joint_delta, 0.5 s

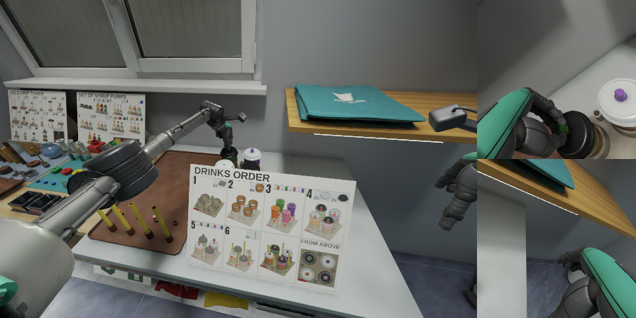R joints 55 67 -30 133 55 -108 70, 425 -285 295, 0 0 -100, 89 -46 0, 96, tips 15 -12 123, 21 106 124, 4 106 125, -13 107 122, -28 104 102. L joints 80 22 -64 38 54 -58 21, 736 254 151, -2 -1 -100, -100 -9 2, 3, tips 15 -37 124, 24 -57 125, 6 -53 126, -10 -43 56, -22 -42 51. Torso joints 284. Base. Camera 122 23 555, 77 23 -59, 27 -96 -2

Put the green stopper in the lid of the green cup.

R500501501501501500500500 L503510501521496484508497t502491497i498508498m500503499r500500500l500500500 B500500500
